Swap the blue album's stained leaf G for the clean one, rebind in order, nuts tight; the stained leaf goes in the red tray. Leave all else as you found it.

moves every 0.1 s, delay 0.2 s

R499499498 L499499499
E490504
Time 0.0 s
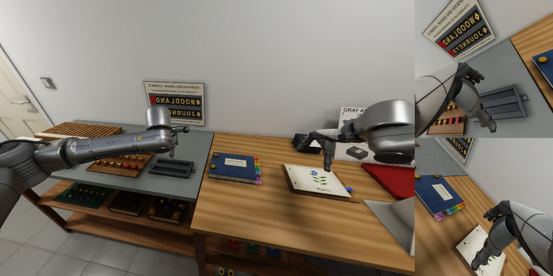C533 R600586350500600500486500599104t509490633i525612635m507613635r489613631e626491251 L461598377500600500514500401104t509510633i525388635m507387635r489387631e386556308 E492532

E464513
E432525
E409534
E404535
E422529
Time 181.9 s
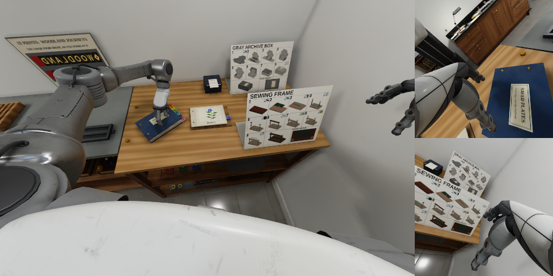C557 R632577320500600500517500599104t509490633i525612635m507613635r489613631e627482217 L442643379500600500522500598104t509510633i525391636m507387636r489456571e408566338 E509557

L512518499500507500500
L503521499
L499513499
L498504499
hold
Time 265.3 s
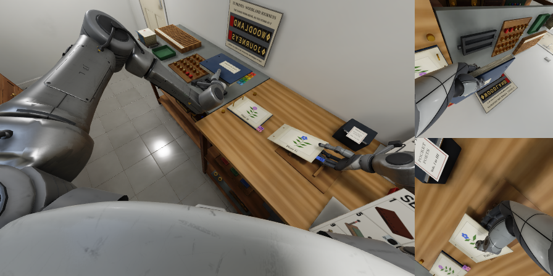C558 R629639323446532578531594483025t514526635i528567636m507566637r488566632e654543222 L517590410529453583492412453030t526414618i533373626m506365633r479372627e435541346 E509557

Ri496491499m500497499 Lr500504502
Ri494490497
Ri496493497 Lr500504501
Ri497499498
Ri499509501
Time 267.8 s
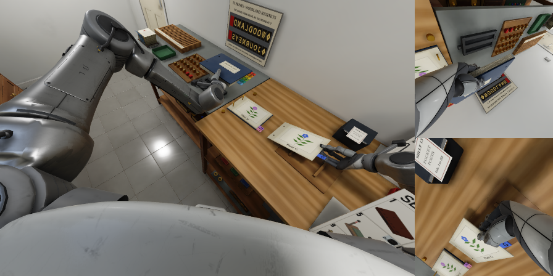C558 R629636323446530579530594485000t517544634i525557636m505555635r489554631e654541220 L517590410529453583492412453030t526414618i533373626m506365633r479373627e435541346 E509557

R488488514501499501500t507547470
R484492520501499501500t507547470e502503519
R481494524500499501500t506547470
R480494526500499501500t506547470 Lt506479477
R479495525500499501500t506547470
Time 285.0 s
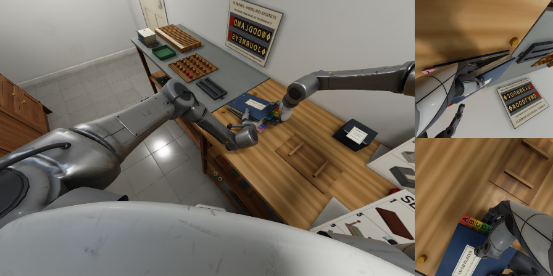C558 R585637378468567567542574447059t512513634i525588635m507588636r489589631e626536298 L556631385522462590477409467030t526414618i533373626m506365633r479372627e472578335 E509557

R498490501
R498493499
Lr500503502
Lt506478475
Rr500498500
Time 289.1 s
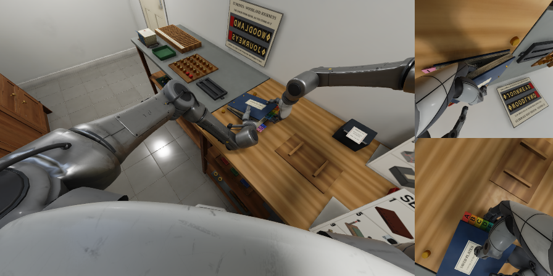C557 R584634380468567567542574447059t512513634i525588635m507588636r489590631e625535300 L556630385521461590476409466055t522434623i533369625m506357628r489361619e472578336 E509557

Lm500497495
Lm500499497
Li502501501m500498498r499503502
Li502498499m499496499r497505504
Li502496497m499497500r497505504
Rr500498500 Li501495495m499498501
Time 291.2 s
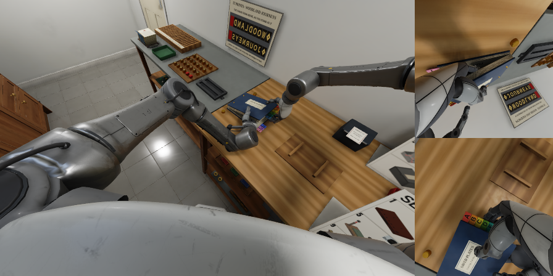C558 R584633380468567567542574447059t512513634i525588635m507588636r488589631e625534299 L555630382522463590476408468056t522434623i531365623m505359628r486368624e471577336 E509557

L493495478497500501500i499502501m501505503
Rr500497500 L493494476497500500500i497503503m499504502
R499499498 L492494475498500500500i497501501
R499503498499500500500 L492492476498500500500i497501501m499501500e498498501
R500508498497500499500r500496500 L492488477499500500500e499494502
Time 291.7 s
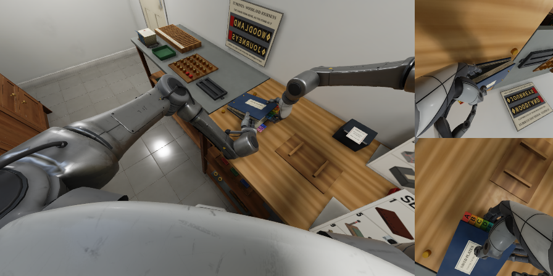C558 R584633380468567567542574447059t512513634i525588635m507588636r489589631e625534299 L552628370524470592478406475055t522434623i530365623m507360629r486368624e467575338 E509557

R500510499497500498500 L493478479499500500500
R500511499497500498500 L494469482
R499511498497500498500 L495462484
R499511498497501498500 L496461486
R499510498497501498500 L498474491501500500500
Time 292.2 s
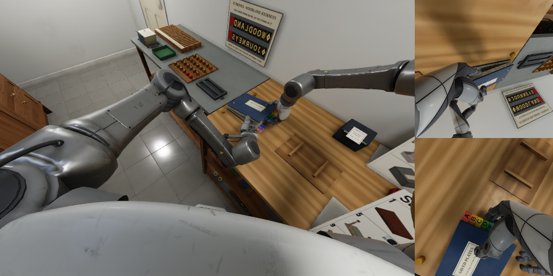C558 R585639380469570564544570444059t512513634i525588635m507588636r489589631e623538302 L548617358525473593478405478053t522434623i527369626m506361630r486368624e465569340 E509557

R500510498497501498500 L499489497
R501510499497500498500r500498500
R500510498497500498500
R502506495r500499500
R504502492498500499500e500501500
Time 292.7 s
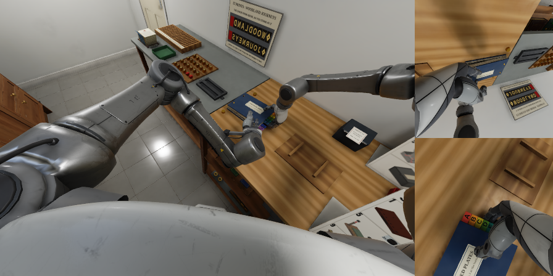C558 R585646379472574561545566440059t512513634i525588635m507588636r489588631e620542304 L548609355525473593478405478053t522434623i527369626m506361630r486368624e465566341 E509557

R506499490m500501500r500500499e502498498
R507496489
R507487490
R506477491500500500500r500501500
R505467492
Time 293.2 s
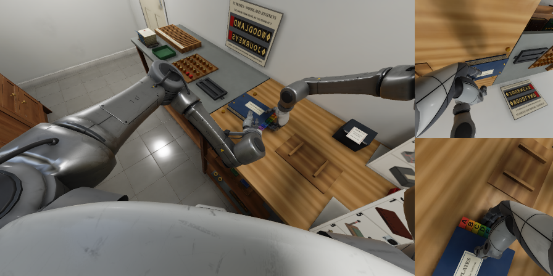C558 R588647376473576559546564438059t512513634i525588635m507588636r489588631e622541303 L548608355525473593478405478053t522434623i527369626m506361630r486368624e465566341 E509557

R504460492
R503456494
R502458494
R500474496
hold
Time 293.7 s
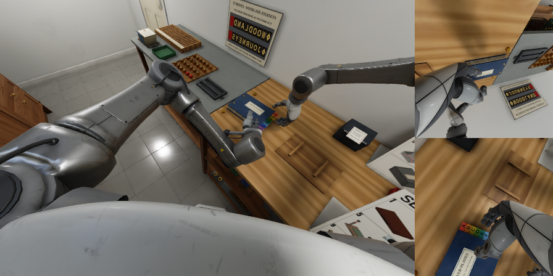C558 R592627372473576559546564438060t512513634i525588635m507589636r489589631e628527295 L548608355525472593478405478053t522434623i527369626m506361630r486368624e465566341 E509557

R499499500
hold
hold
hold
hold
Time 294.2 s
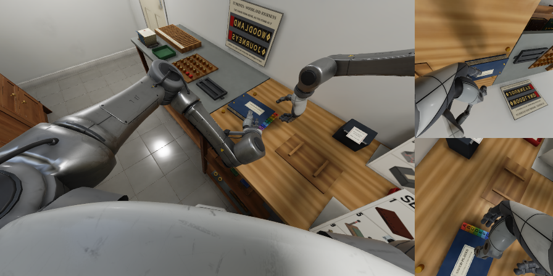C558 R592623371473576559546564438060t512513634i525588635m507589636r489589631e628526294 L548609355525473593478405478053t522434623i527369626m506361630r486368624e465566341 E509557

L499499498
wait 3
R499477499
R499456499e501478492
R499447499e500474491
R498448499
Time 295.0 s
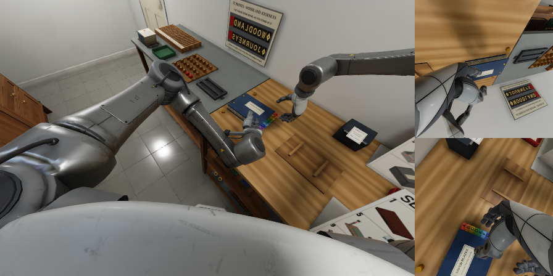C558 R592620371473576559546564438060t512513634i525588635m507589636r489589631e629524293 L548609355525473593478405478053t522434623i527369626m506361630r486368624e465566341 E509557

R498448499 L498499499
R499449500
R499449500
R498448499
R498448499e495481494
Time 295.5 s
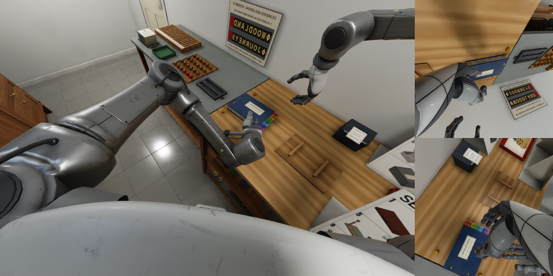C558 R592592371473576559546564438060t512513634i525588635m507589636r489589631e630511286 L548609355525473593478405478053t522434623i527369626m506361630r486368624e465566341 E509557

R498452499e494482495
R498470499
hold
R499499500
hold
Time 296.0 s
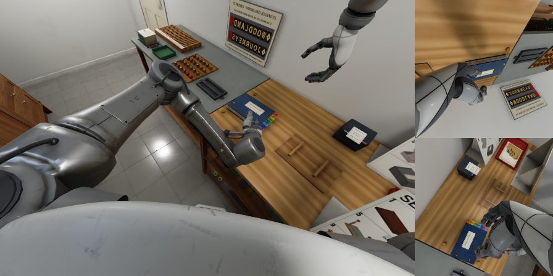C557 R592568371473576559546564438060t512513634i525588635m507589636r489589631e629502282 L548608355524472593478405478053t522434623i527369626m506361630r486368624e465566341 E509557

hold
hold
B500501498
B501504492
B502508483
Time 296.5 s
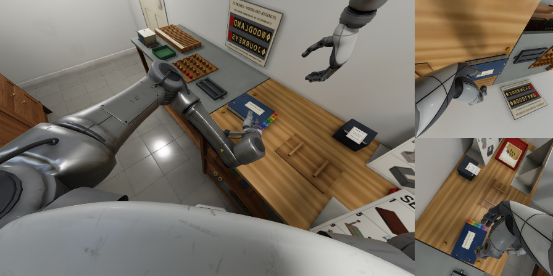C558 R592568371473576559546564438060t512513634i525588635m507589636r489589631e628502282 L548608355525473593478405478053t522434623i527369626m506361630r486368624e465566341 E509557

B503513473
B504517464
B506521456
B507525449
B508528441
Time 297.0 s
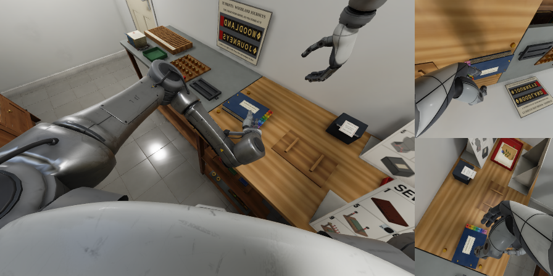C558 R592568371473576559546564438060t512513634i525588635m507589636r489589631e628501282 L547608355525473593478405478053t522434623i527368626m506361630r486368624e465566341 E509557

B508530435
R499499499 B509533430
B510535426
B511537422
B511538420
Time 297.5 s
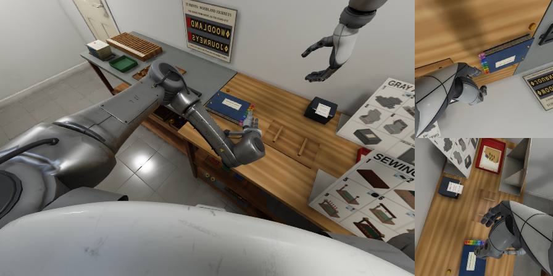C558 R592568371473576559546564438060t512513634i525588635m507589636r489589631e628502282 L547608355524473593478405478053t522434623i527368626m506361630r486368624e465566341 E509557

B512538418
B512538419
B512538419
B511537421
B510535425
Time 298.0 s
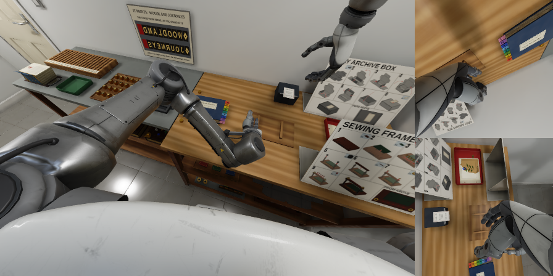C557 R592568371473576559546564438060t512513634i525588635m507589636r489589631e629502282 L548608355524473593478405478053t522434623i527368626m506361630r486368624e465566341 E509557

B509533429
B509531434
B508529440
B507525447
B506521454
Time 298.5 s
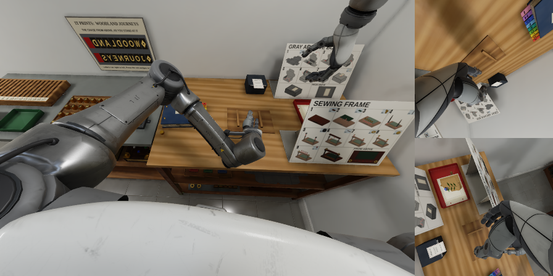C557 R592568371473576559546564438060t512513634i525588635m507589636r489589631e628502280 L548608355524473593478405478053t522434623i527368625m506361630r486368624e467566343 E509557

B505518462
B503514471
B502509480
B501505490
hold
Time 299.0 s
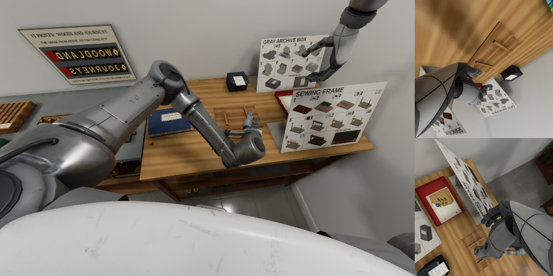C558 R592568371473576559546564438060t512513634i525588635m507589636r489589631e629502282 L548609355524473593478405478053t522434623i527368625m506361630r486368624e465566341 E509557

hold
hold
hold
Lt500502501i500499499
Lt497516508i500504502m500504501r500510504
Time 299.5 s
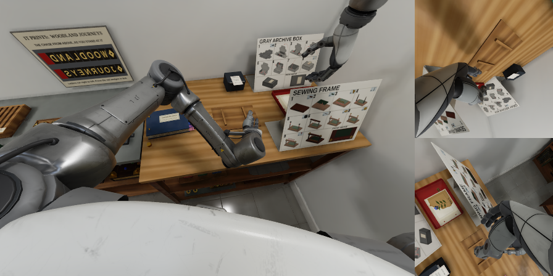C558 R592568371473576559546564438060t512513634i525588635m507589636r489589631e628502282 L548608355525473593478405478054t522434623i527368625m506361630r486368624e465566341 E509557

Lt492543514i499512506m500513504r500548505
Lt489562510i499515507m501521505r501581480
Lt490560501i499511505m501521504r502573450
Lt494538496i500505502r507538444
Lm500506501r503508467
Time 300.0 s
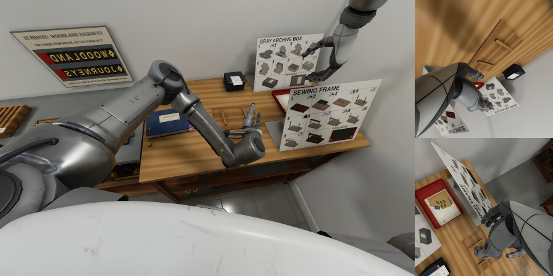C558 R592568371473576559546564438060t512513634i525588635m507589636r489589631e628502282 L548608355525473593478405478086t513483637i525385634m507378634r482436619e465566341 E509557

Lr500501489
Lr500500497
hold
L501498501500501499500
L503495504501503498500
L506492507502506498500e492496503
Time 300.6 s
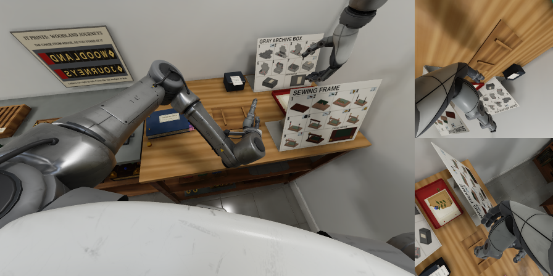C558 R592568371473576559546564438060t512513634i525588635m507589636r489589631e628502282 L548608355525473593478405478104t509510633i526388635m507387635r490456572e465566341 E509557

L509490510502509497500e487495504
L512487512503511497500e486494504
L514482514504514497500e482491505
L515479514506517497500e478489506
L515475513508519499500e476487506
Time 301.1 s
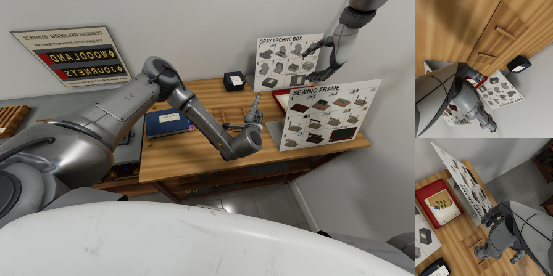C558 R592568371473576559546564438060t512513634i525588635m507589636r489589631e628502282 L554604360536468587470407478104t509510633i526388635m507387635r490456572e459563343 E509557

L514473511511522501500e475487505
L511473509513524503500e469484505
L507474506515525506500e467483504
L503477503517526509500e467484502
L497484501520527513500e466482501
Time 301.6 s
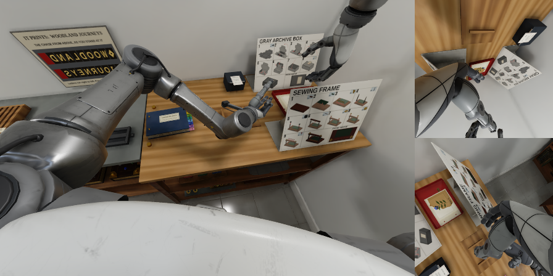C558 R592568371473576559546564438060t512513634i525588635m507589636r489589631e628502282 L562591365562456565463411475104t509510633i526388635m507387635r490456572e448557346 E509557

L488493500521527518500e463483499
L479503502522525522500
L469511506523523526500
L458522511523521531500
L447529518522518534500
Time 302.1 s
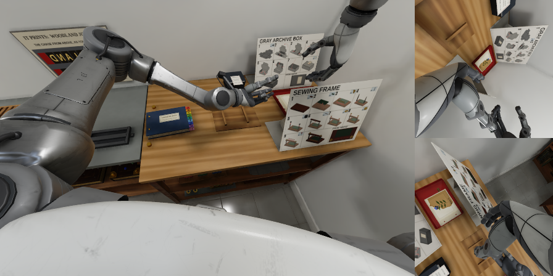C558 R592568371473576559546564438060t512513634i525588635m507589636r489589631e629502281 L561586365593464513472413460104t509510633i526388635m507387635r490456572e430547346 E509557

L434533526520515537500e465488490
L422534533518511539500e464488488
L411531538516507540500e467489487
L402526541514504541500e471489487
L395517542511500541500e473486486
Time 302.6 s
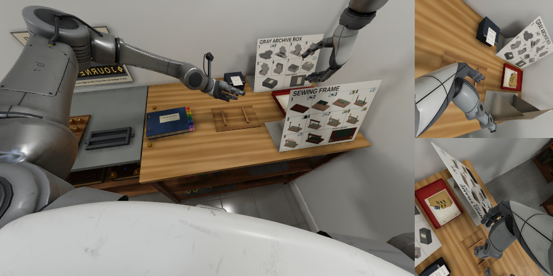C558 R592569371473576559546564438060t512513634i525588635m507589636r489589631e629502281 L530605375594528480508427432104t509510633i526388635m507387635r490456572e411537341 E509557

L392509539508497539500e477488487
L392500534506494537500e479489487
L396493528505492534500e482491488
L403488521504491531500e485492489
L413484514502491527500e487494490
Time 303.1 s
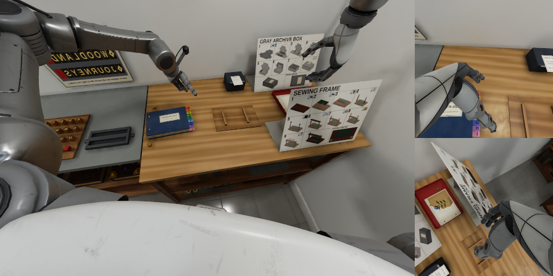C558 R592568371473576559546564438060t512513634i525588635m507589636r489589631e629502281 L473615397552585491549461422104t509510633i526388635m507387635r490456572e395529332 E509557

L424481509501491523500e490495492
L438482504501491519500e493496494
L451485502500493515500
L466488500500495511500
L480493499500496507500
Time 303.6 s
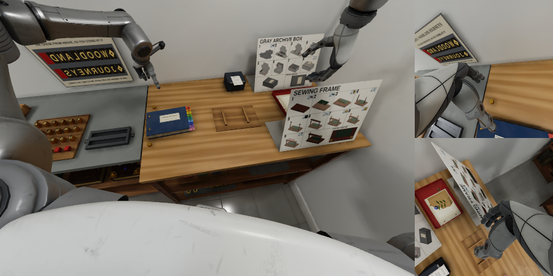C558 R592568371473576559546564438060t512513634i525588635m507589636r489589631e629502281 L428608406511599500572492431104t509510633i526388635m507387635r490456572e387525326 E509557

hold
L499498499
hold
hold
hold
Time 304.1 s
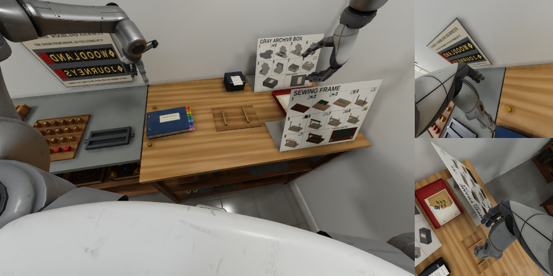C558 R592568371473576559546564438060t512513634i525588635m507589636r489589631e629502281 L417605406500600500576500435104t509510633i526388635m507387635r490456572e385523324 E509557

hold
L501499499
L502499499
L502499499
hold
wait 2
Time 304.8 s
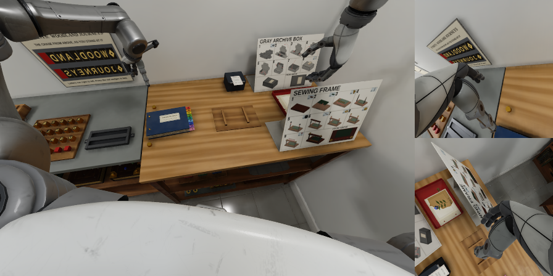C558 R592568371473576559546564438060t512513634i525588635m507589636r489589631e629502281 L418605406500600500576500435104t509510633i526388635m507387635r490456572e386523325 E509557

Le505497503
Le510487504
Le514482505
Le516481505
Le517481505
Le518481505
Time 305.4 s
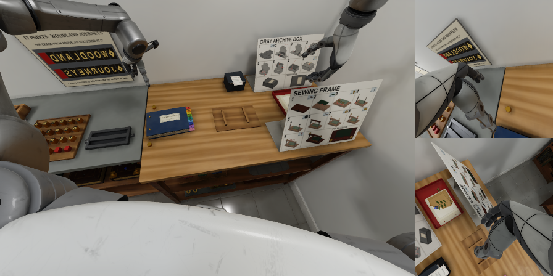C558 R592568371473576559546564438060t512513634i525588635m507589636r489589631e629502281 L418605406500600500576500435104t509510633i526388635m507387635r490456572e389518325 E509557

Le516486505
hold
hold
hold
L499524498t501496501i500501501m500501500
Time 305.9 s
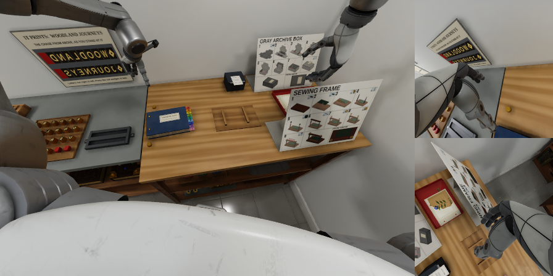C558 R592568371473576559546564438060t512513634i525588635m507589636r489589631e629502281 L418605406500600500576500435104t509510633i526388635m507387635r490456572e395509326 E509557

L499548498500499500500t501493501i500505501m500505500
L499553499500492500500t502490501i500507501m500508500
L499546500500484500500t502490500i500509500m500510500e524530522
L500536499501474500500t502490500i500510500m500511500
L501528499501465500500t502491500i500509499m500511500
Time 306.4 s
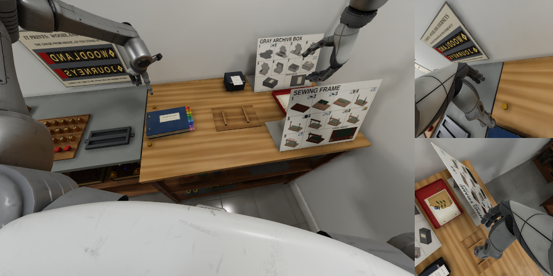C558 R592568371473576559546564438060t512513634i525588635m507589636r489589631e629502282 L417621406500600499580500439094t510503634i526393636m507392635r490456572e399518332 E509557

L501525498500460500500t502490500i500509500m500511500
L500523499500462500500t502490500i500510500m500511500
L500515499500477501500t502490500i500511500m500511500
Lt502490500i500511500m500511500
Li500506500m500505500
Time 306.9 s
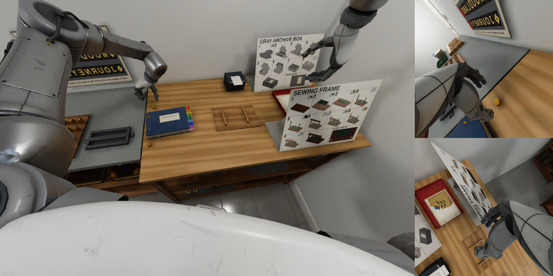C558 R592568371473576559546564438060t512513634i525588635m507589636r489589631e629502281 L417638406500600500600500498063t512487634i525408636m507409636r490456572e412537341 E509557

L499498498501500500500t500498500i500505500m500505500
Lt500502500i500501500m500501500
L500499499t500490498i500507499m500507498r500500499
L500499499t500499500i500502500m500501500r500501500
Lt500495499i500503499m500503499
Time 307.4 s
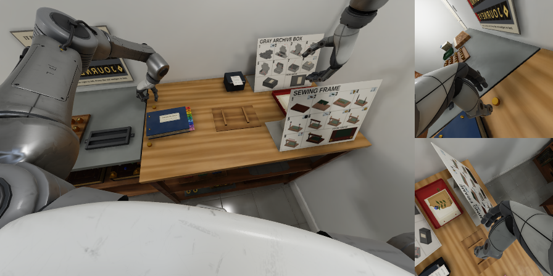C558 R592568371473576559546564438060t512513634i525588635m507589636r489589631e629502281 L417639406500600500600500505044t514479634i525419636m507420635r490456572e414539342 E509557

Lt499503501i500498500m500498501
L499498499i500499500
hold
L499499499
hold
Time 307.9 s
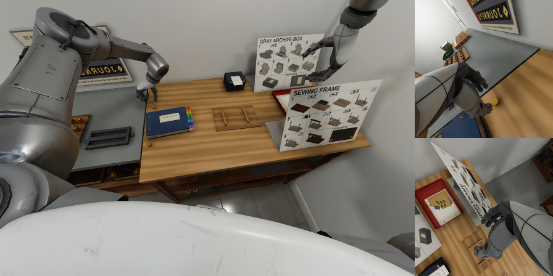C558 R592568371473576559546564438060t512513634i525588635m507589636r489589631e629502281 L417639406500600500600500504039t514477634i525422635m507421635r490457572e414539342 E509557

hold
L500509498t500498500i500502500m500502500
L501519498t501491499i500503500m500504499r500499499
L501522499t500498500i500501500m500501500r500499500
L501520500t500495499i500502500m500503499
L500517499t499503500i500500501m500500501
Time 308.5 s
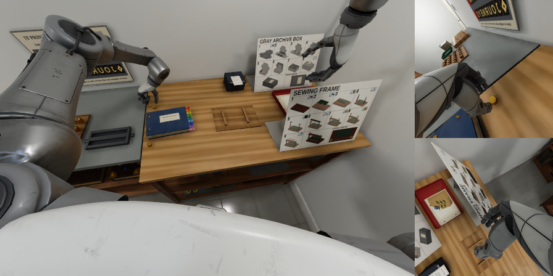C558 R592568371473576559546564438060t512513634i525588635m507589636r489589631e629502281 L417644406500600500600500505032t515472634i525424635m507424635r490457571e415542342 E509557

L500513498500500499500i500501500
L500510498i500499500
L500508498500500500500
hold
hold
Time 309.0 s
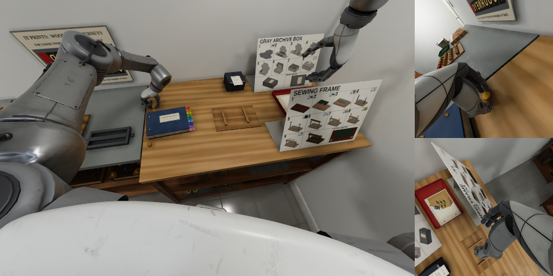C558 R592568371473576559546564438060t512513634i525588635m507589636r489589631e629502281 L418653406501600500600499505034t514474634i525424635m507424636r490456571e417549343 E509557

L500501499
Li500501500m500499500
Lt500499500m500502500
Lt501496500i500505500m500505500
hold
Lt501496500i500505500m500505500
Lt501497500i500506500m500505500
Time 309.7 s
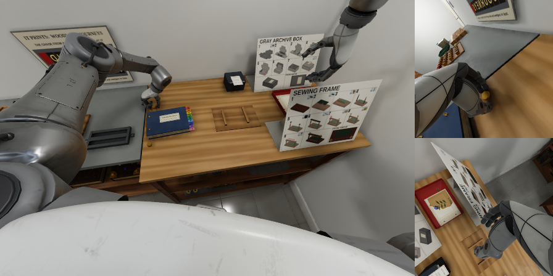C558 R592568371473576559546564438060t512513634i525588635m507589636r489589631e629502282 L417653407500600500600500505031t515473634i526425636m507427635r490456571e418551343 E509557

Lt500497501i500506500
Lt500497501i500507500
Lt501496500
Lt501484495i499510497m500509497r500500498
Lt503470488i498515494m499516493r500500497
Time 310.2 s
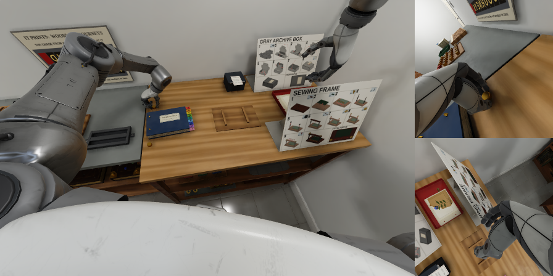C557 R592568371473576559546564438060t512513634i525588635m507589636r489589631e629502282 L417653407500600500600500505020t515468635i526431636m507432636r490456571e418550343 E509557

L501499499t503473489r500500497
L501489499t502480493i498512496m499512495r500500497
L500477498t501483495i498511497m500511496r500500497
L500472496500496500500t501486496i498509498m500509497r500500497
L500475495500489500500t500489496i498507498m500507497r500500497
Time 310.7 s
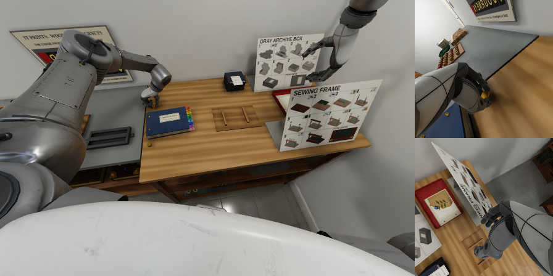C558 R592568371473576559546564438060t512513634i525588635m507589636r489589631e629502281 L418650406500600500600500505014t516464634i526433635m506435635r490456568e418549342 E509557

L500483491500479500500t500492498i498504499m500505498r500500497
L499491489500470500500t500494499i499503499m500503499r500499497
L499496486500463500500t499496499i500502499
L500498485500460500500t499496499i500501499m501501499r499499499
L500498484500460500500t499497499r499500501
